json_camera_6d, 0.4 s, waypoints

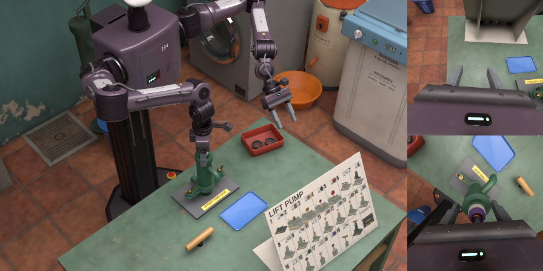R 0 67 1809, 3 71 71, -2 71 -71, 76. L 309 -51 1917, 40 91 7, -84 40 -36, 57. Base. Camera 1547, -3 -70 -71
{"right": {"position": [0.000, 0.067, 1.809], "rotation": [0.999, -0.010, -0.036, -0.018, 0.708, -0.706], "gripper": 0.076}, "left": {"position": [0.309, -0.051, 1.917], "rotation": [0.359, -0.087, -0.929, -0.842, 0.398, -0.363], "gripper": 0.057}, "base": [0.000, 0.000, 0.000]}

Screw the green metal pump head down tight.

{"right": {"position": [0.000, 0.068, 1.808], "rotation": [0.941, -0.261, 0.216, 0.337, 0.660, -0.672], "gripper": 0.076}, "left": {"position": [0.309, -0.051, 1.917], "rotation": [0.359, -0.087, -0.929, -0.842, 0.399, -0.363], "gripper": 0.057}, "base": [0.000, 0.000, 0.000]}
